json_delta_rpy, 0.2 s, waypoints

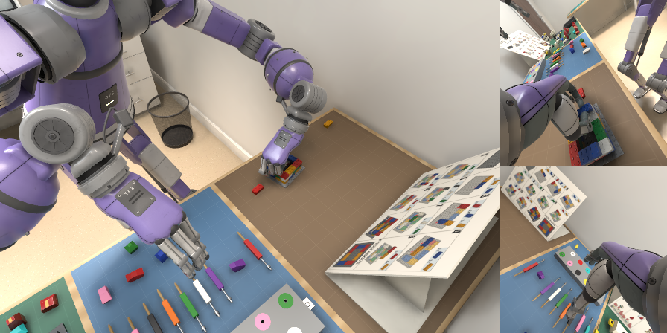R 419 -206 225, 0 0 -100, 100 0 0, 96, tips 15 -12 123, 21 106 124, 4 106 125, -13 107 122. L 413 157 22, 1 0 -100, 19 98 0, 4, tips 19 -33 106, 19 -59 108, 7 -45 63, -11 -43 56. Base. Camera 658 -331 655, -37 55 -75, 85 52 -4

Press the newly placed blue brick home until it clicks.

{"right": {"position": {"x": -0.1, "y": 0.1, "z": 0.0}}, "left": {"position": {"x": -0.1, "y": 0.1, "z": 3.9}, "rotation": {"roll": 0.0, "pitch": 0.0, "yaw": 0.1}, "grip": 0.00, "thumb": {"thumb_x": 0.4, "thumb_y": -7.3, "thumb_z": -3.2}, "index": {"index_x": 0.9, "index_y": 7.7, "index_z": -4.0}, "middle": {"middle_x": 0.0, "middle_y": 0.8, "middle_z": 0.5}, "ring": {"ring_x": 0.0, "ring_y": 0.0, "ring_z": -0.1}}, "base": {"forward": 0.1, "left": 0.0, "turn_left": 0.0}}
